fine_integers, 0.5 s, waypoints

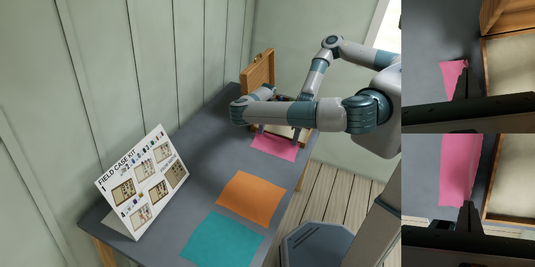R 417 8 60, 0 0 -100, 39 -92 0, 2. L 594 83 59, 0 0 -100, 39 -92 0, 2. Base. Camera -271 1130 1045, 64 -47 -61, -59 -81 0
41703,814,5965,30753,6307,35,211,59373,8277,5946,30777,6283,29,199,0,0,0

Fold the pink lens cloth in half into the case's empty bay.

43571,-1862,9507,30833,6320,-108,351,61117,5703,9524,30856,6484,5,317,-15,10,2
